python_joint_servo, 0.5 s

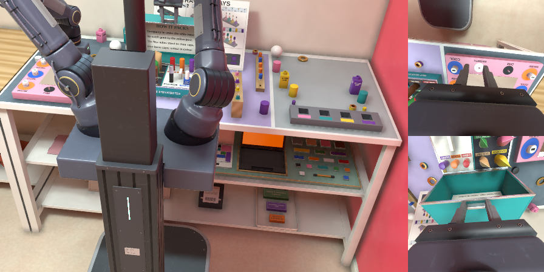R joints -24 58 6 47 -29 74 34, 635 15 1025, 21 0 -98, 1 100 0, 44. L joints 76 14 67 128 -44 51 19, 312 309 926, 0 0 -100, -1 100 0, 32. Torso joints 515. Base. Camera -1074 -245 1749, 79 4 -61, 9 -100 5
right.servo_j([-0.424, 1.016, 0.103, 0.829, -0.512, 1.298, 0.588])
right.gripper.move(0.044)
left.servo_j([1.331, 0.244, 1.164, 2.241, -0.762, 0.888, 0.340])
left.gripper.move(0.032)
torso.move(0.515)
base.move(0.000, 0.000, 0.000)

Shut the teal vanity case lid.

right.servo_j([-0.495, 0.750, 0.088, 1.369, -0.621, 1.003, 0.844])
right.gripper.move(0.036)
